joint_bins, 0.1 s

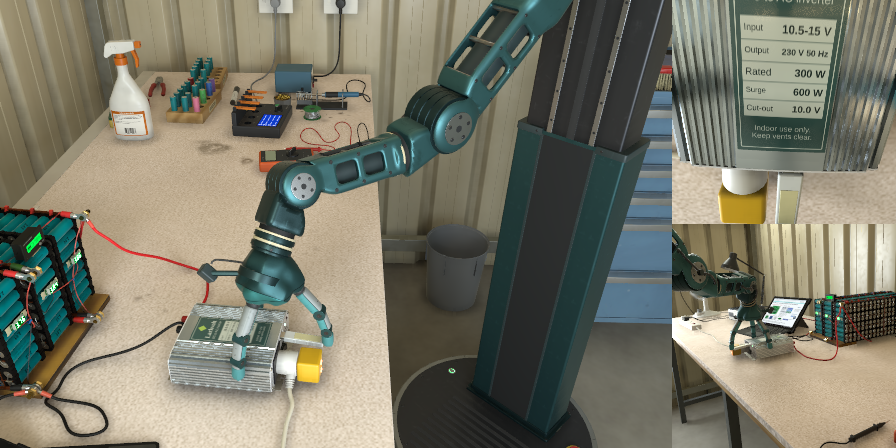R joints 12 36 52 21 -54 149, 620 -81 53, -3 3 -100, -98 -22 2, 148, tips 0 -87 150, 75 43 151, -67 39 154. Torso joints 801. Camera 1026 478 687, -58 -61 -53, -73 69 0

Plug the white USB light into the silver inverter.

128 129 126 129 127 127 233 128 128 128 128 128 128 128 128 128 128
